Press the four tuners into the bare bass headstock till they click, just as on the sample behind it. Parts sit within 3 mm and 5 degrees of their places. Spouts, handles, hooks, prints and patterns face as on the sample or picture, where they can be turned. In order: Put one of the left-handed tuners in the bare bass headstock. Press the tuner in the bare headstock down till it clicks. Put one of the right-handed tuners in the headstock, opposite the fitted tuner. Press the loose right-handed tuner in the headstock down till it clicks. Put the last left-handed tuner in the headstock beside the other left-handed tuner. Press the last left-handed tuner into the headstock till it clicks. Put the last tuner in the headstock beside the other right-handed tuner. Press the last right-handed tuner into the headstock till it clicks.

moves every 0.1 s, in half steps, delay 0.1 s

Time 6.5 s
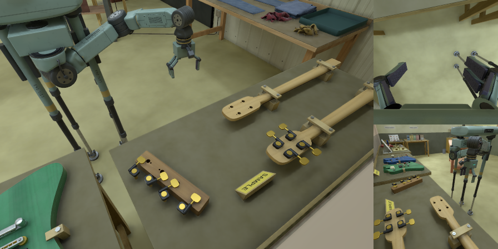C547 R493636456501600499409500459120e416597501

hold
B502502500
B506507500
B512514500
B518520500
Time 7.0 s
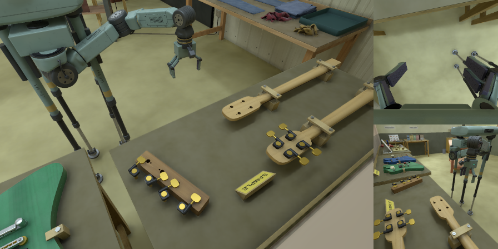C547 R496636455501600499409500459120e420597500

B523526500
B528532500
B531536500
B534539500
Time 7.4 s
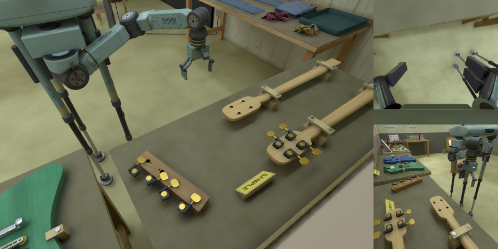C547 R513636451501600499409500459120e437597495

B535540500
B535540500
B535540500
B534538500
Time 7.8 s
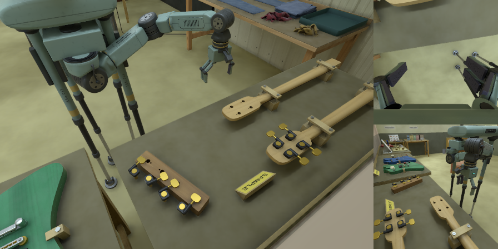C547 R535636446501600499409500459120e459597490

B531536500
B527531500
B523526500
B518520500
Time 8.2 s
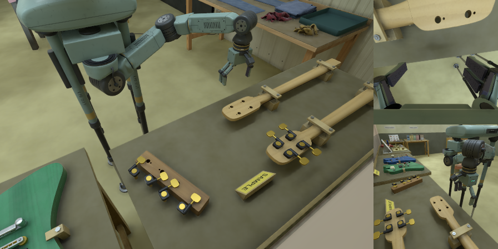C547 R553636441500600499409500459120e477597485

B512514499
B506508500
hold
hold
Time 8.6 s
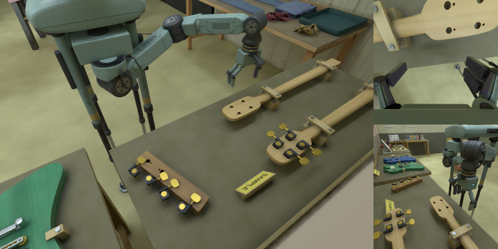C547 R558636440500600499409500459120e482597484

hold
hold
hold
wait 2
Re506516502
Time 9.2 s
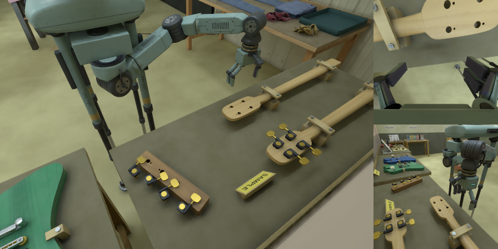C547 R558636440501600499409500459120e482597484

Re512532502
R500500500500500500460e512536502
R495488494501498498460e502508501
R486474485502498494460e484470503
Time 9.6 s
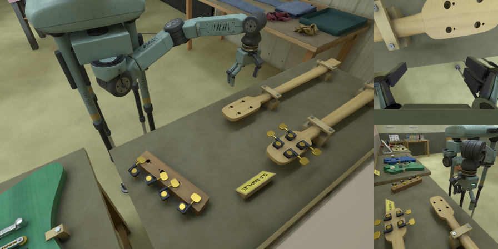C547 R558636440501600499409500459117e483601485

R463476463500496485460e467466519
R441488440501492475460
R424496422499490470460
R415496415496490472460e481530528
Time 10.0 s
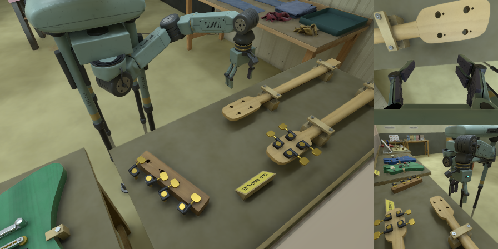C547 R549632430515599501412513455083e475596490

R415496415493490477460e502542515
R414496412489490482468e505522504
R412496412487490490500e497482495
R411496409486490498500e503464484
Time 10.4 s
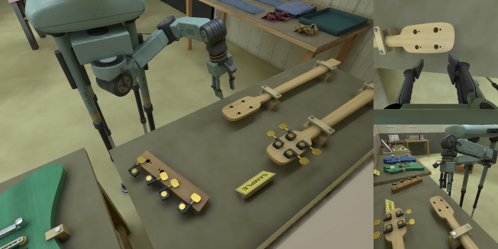C547 R530631412531595497419525447047e475599491

R414498412487490502500
R412498412486490506500e534488466
R412498412483490507500e540494458
R411500409485490508500e538480453
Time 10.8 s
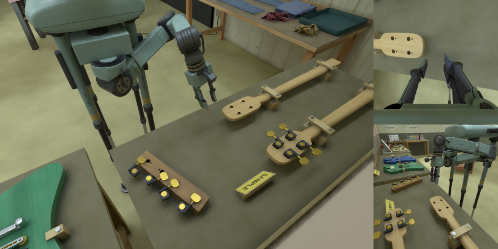C547 R512630393531595490423519439038e480594485

R412500412485490508500
R411500409484490510500e541476435
R410500411486490512500e556492421
R412502412487490515500e560500408
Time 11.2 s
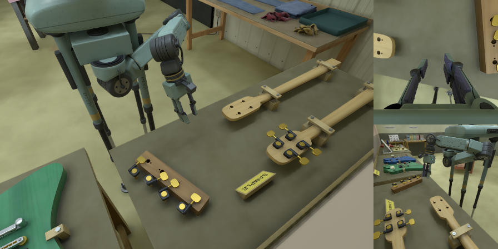C547 R493631375527595483427508432038e489589471

R412504412492490518500e561500393
R412504412498490520500e560506374
R412502414505490523500e547496362
R412502414512490523500e537500348
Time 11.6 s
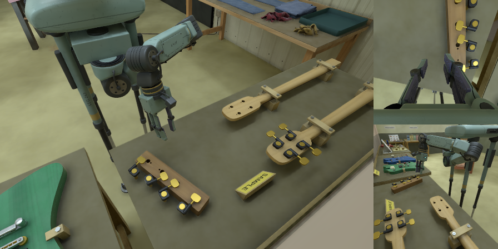C547 R474631356515597482433497426038e501588444

R414504419517492520500e519494347
R418506422521492519500e500484353
R439516441517492514500e495498389
R463528465510496507500e503526423
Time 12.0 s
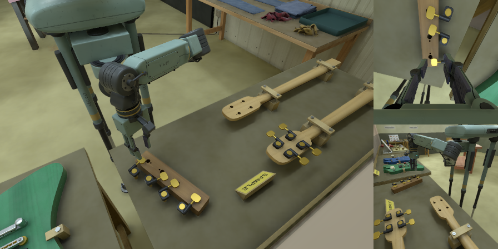C547 R456632339502600496438498421038e502586415

R484532484505498504500e509534459
R495524494e507520485
R500514500
R500508500
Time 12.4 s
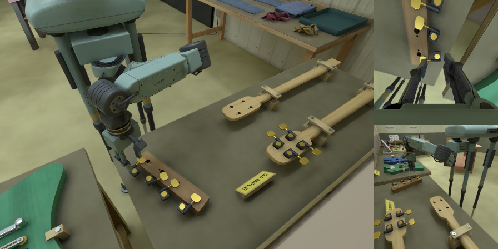C547 R453638336500600500440500420038e503591409

hold
R500502500
hold
hold
R497514501497498501500
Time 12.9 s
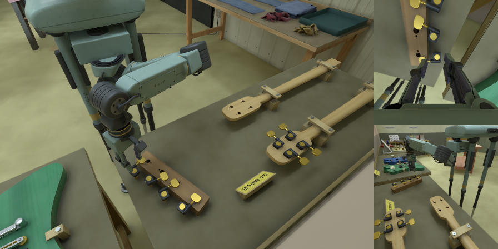C547 R453639336500600500440500420038e504591409

R494530500495498503500
R494542500495498503500
R496546501
R498542499
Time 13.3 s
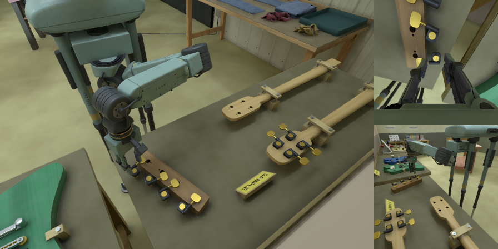C547 R452646336499600497441497420038e505595410

R498536499498500499500
R498526499
R500516500
R500508500
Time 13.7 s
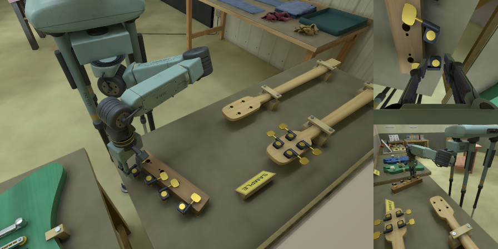C547 R451653336499600496441496420038e506597410

hold
hold
hold
R500500500500500500462
hold
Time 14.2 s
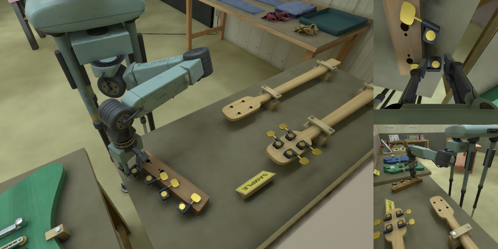C547 R451653336499600496441496420038e506597410

hold
hold
hold
hold
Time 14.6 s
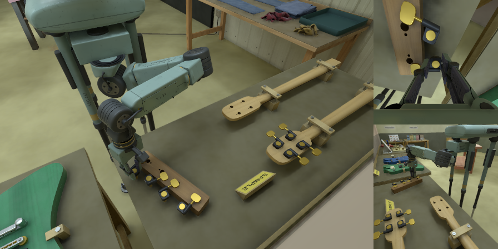C547 R451653336499600496441496420026e506597410

hold
hold
R500488500
R500466500500502500500
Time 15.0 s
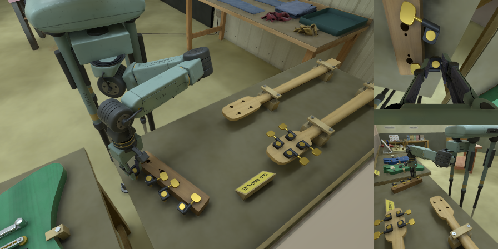C547 R451652336499600496441496420026e506597410

R502442501500510500500
R502426501500520500500e494482500
R518424510495528494500e498488518
R545434529487536488500e506502554
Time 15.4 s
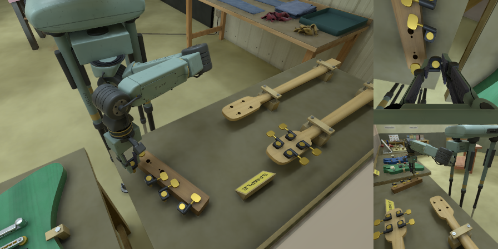C547 R453638337500600495431496428026e505593412

R574448546481542481500e514522590
R591468558481544475500e508524616
R600478563487548469500e496514627
R603482566496552465500e483504627
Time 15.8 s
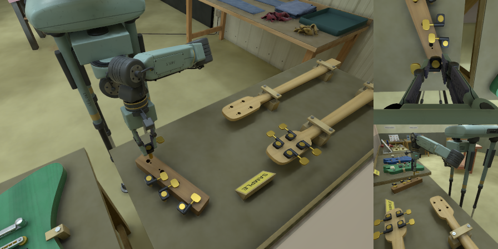C547 R471630348512597479411502455026e506598435

R605482566506554468500e475502614
R603484568515554473500e466492603
R603484568522554476500e468494582
R603486568524554478500e464490575
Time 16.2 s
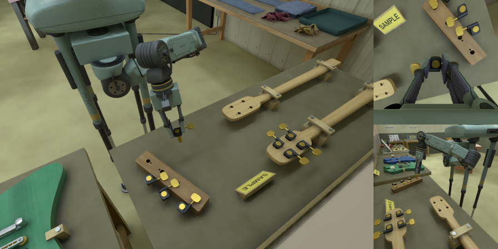C547 R493626362524595479403523494026e500598457

R604486568525554481500e467498567
R604488568524554482500e462490561
R604490568525554487500e468494549
R606490571528554490500e479502533
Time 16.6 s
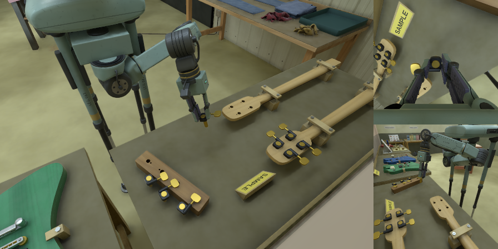C547 R515624377528595485412531536026e493597471

R602494570527552500500e481488519
R603494568526550510500e493486502
R600492569525548520500e503480484
R597496566522544530500e513478466
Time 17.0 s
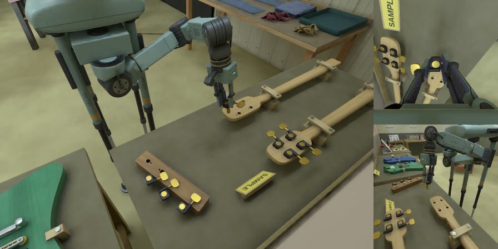C547 R537622392517598494430516570026e491595472

R580504552516536530500e521488458
R549522532509526519500e519504472
R525530514505516510500e505500489
R509526505e496492499
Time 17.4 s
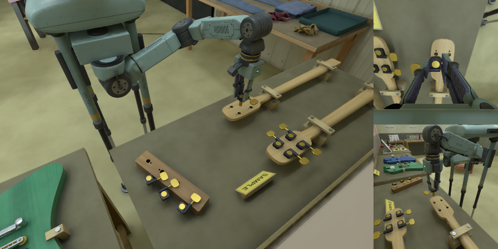C547 R549626401500600500445500583026e494594466

R503518499500502500500e495492503
R500510500
R498506499
hold
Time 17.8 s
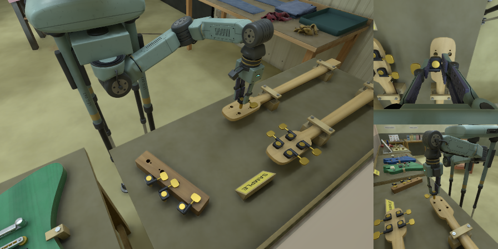C547 R549629401500600500446500584026e493593467

hold
hold
R501510498499500502500
R501520498
R500528500
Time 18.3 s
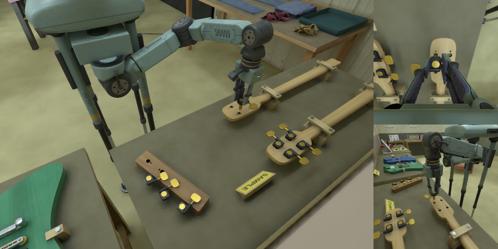C547 R549631400499600500446500584026e494594467

R500528500
R500528500
R500528500
R500528500
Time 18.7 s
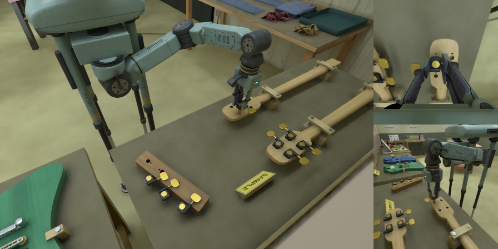C547 R549636400500600500446500584026e494596468

R500540500
R502552501
R502562501
R502568501
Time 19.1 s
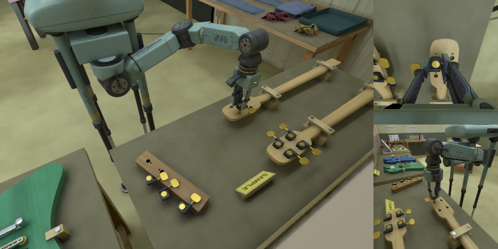C547 R549636401502600499446502584026e494597469

R508506496500500500510
R508506496
R503506497
hold
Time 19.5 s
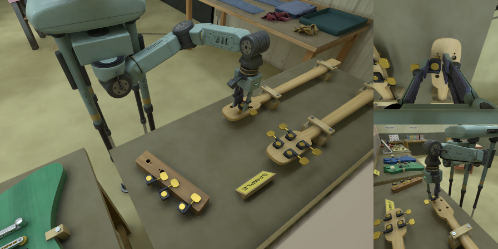C547 R550637400502600499446501584036e494597469

hold
R503500499499500502490
hold
hold
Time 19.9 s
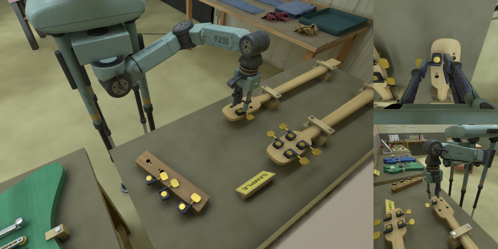C547 R550636400501600499446502584029e494597469

hold
R499510502502500501474
R501518504
R503520505501498503500
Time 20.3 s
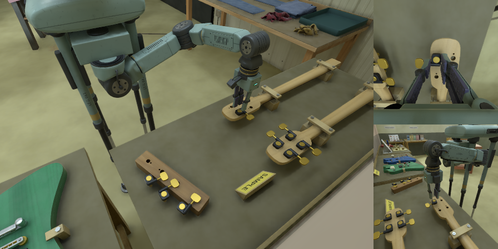C547 R550638401501600500446501584016e494598469

R503518505501498503500
R501516503
R500516500
R500518500
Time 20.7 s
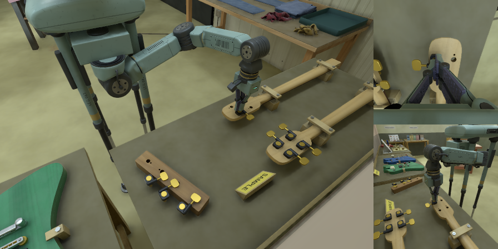C547 R550642401500600500445500583000e495599469

R500522500
R500524500
R500534500
R500540500
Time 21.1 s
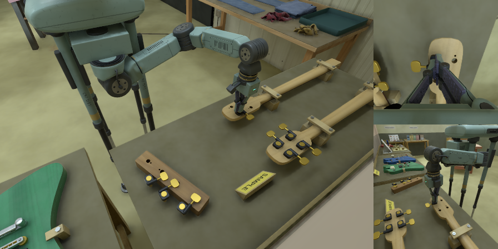C547 R550643401501600500445500583000e494600470

R502544501
hold
hold
R502522501
R501496498498500506540
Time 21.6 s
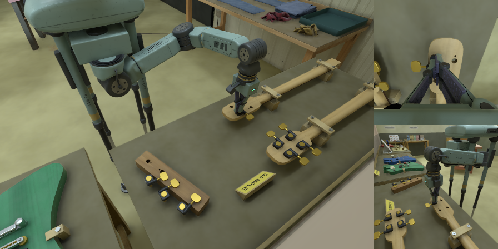C547 R550643401501600501445500583000e494600470

R494464494498500499540
R482436484497502491540
R452442458493502477540
R427470433489502467537
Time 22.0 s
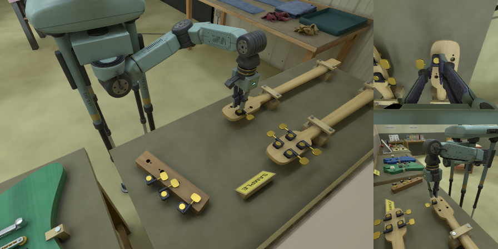C547 R545633397509600498446506584022e492595471

R412488420487502467500
R407492416484502472500
R405496416484502484500
R403498415487504494500
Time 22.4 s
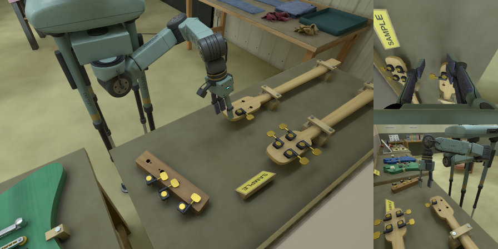C547 R526631380529595488450525583050e489591473

R405500416489504501500e533504454
R401502415490504505500e544514440
R403506415491504508500
R404508418493504510500
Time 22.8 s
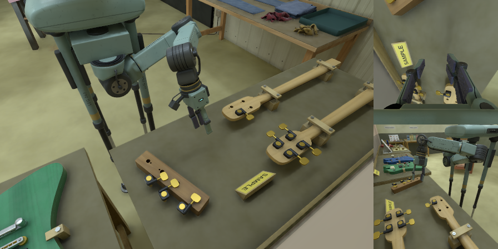C547 R505632362527595481451530582050e496591462

R401510415493504510500e539506414
R404512418496502513500e542516400
R402516417505502518500
R404516420514502523500
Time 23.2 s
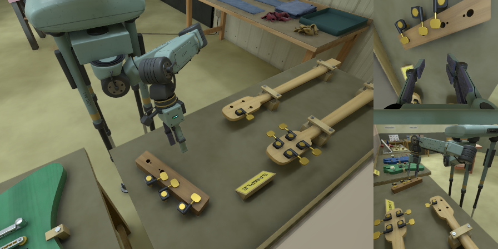C547 R484634344517597480450526583050e503590440

R408516425522502524500
R416516432526502523500
R436526449522502517500
R461536469513502510500
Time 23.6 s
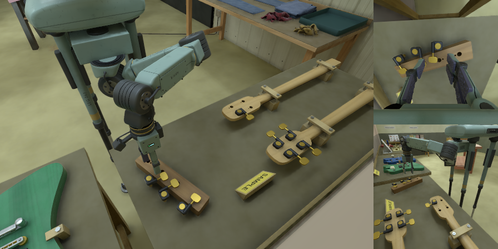C547 R466638330501600497449503586050e503587413

R485532489507500504500
R497522497
R502514501
R502510501
